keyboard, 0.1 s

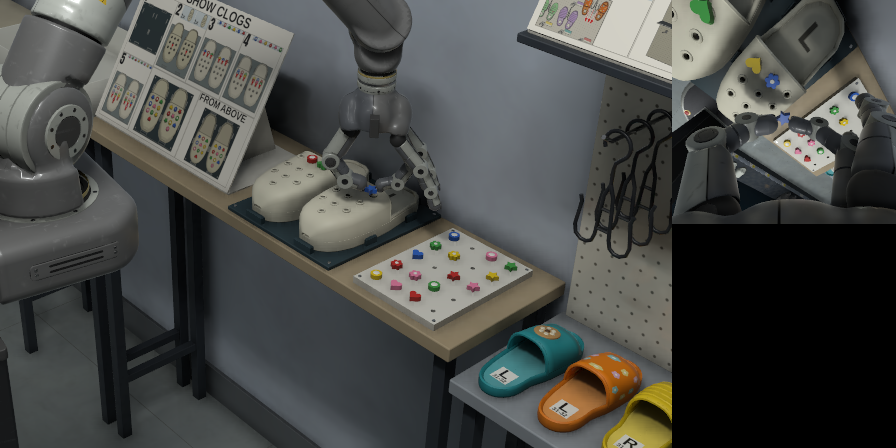R 87 851 1577, 1 100 1, 100 -1 -6, 12, tips 0 -20 158, 30 100 174, 0 16 160, -30 101 173. Camera 941, 2 50 86, 100 -4 0

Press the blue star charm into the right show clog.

> a14 r4 w16 e10 x12
